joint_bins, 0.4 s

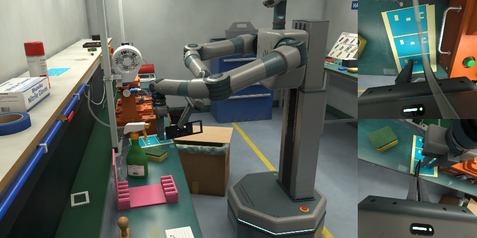R joints 87 -11 -102 85 60 -88 90, 605 188 81, 49 -8 -87, 14 -98 17, 5. L joints 76 24 -86 75 78 -85 62, 703 149 13, 0 0 -100, 20 -98 0, 31. Torso joints 632. Base. Camera 780 1654 632, -11 -94 -33, -99 13 -3

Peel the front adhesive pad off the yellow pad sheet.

128 128 129 128 128 128 128 0 128 128 128 128 128 128 128 63 128 128 128 128
